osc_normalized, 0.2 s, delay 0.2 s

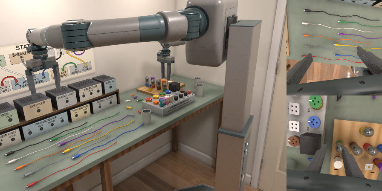R 495 -435 960, -1 0 -100, 96 -26 -1, 45. L 653 501 1143, 0 0 -100, 0 -100 0, 128. Base. Camera -340 1255 1577, 49 -79 -37, -86 -51 -3

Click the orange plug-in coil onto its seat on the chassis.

[0.111, -0.164, -0.062, 0.000, 0.000, 0.000, 0.30, 0.000, 0.000, 0.000, 0.000, 0.000, 0.000, -1.00, 0.000, 0.000, 0.000]
